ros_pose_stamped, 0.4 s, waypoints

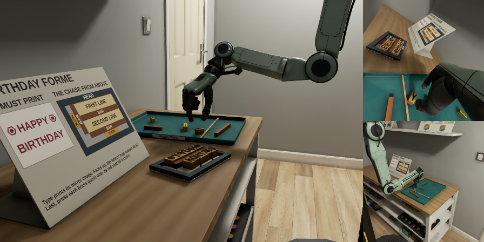R 501 168 68, 2 4 -100, 46 89 5, 19, tips 19 30 148, 20 83 150, 8 53 90, -13 49 79. Base. Camera -53 1205 349, 50 -83 -24, -86 -51 0
pose: {position: {x: 0.5007, y: 0.1678, z: 0.0677}, orientation: {x: 0.238, y: 0.971, z: 0.024, w: 0.004}}
gripper: {position: 0.0190}
thumb: {thumb_x: 0.0191, thumb_y: 0.0298, thumb_z: 0.1482}
index: {index_x: 0.0198, index_y: 0.0830, index_z: 0.1498}
middle: {middle_x: 0.0083, middle_y: 0.0528, middle_z: 0.0895}
ring: {ring_x: -0.0133, ring_y: 0.0486, ring_z: 0.0795}
base: {forward: 0.0000, left: 0.0000, turn_left: 0.000}

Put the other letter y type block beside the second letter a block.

pose: {position: {x: 0.5037, y: 0.1623, z: 0.0671}, orientation: {x: 0.256, y: 0.966, z: 0.023, w: 0.007}}
gripper: {position: 0.0194}
thumb: {thumb_x: 0.0193, thumb_y: 0.0304, thumb_z: 0.1482}
index: {index_x: 0.0196, index_y: 0.0826, index_z: 0.1497}
middle: {middle_x: 0.0082, middle_y: 0.0530, middle_z: 0.0889}
ring: {ring_x: -0.0133, ring_y: 0.0489, ring_z: 0.0784}
base: {forward: 0.0000, left: -0.0001, turn_left: 0.000}
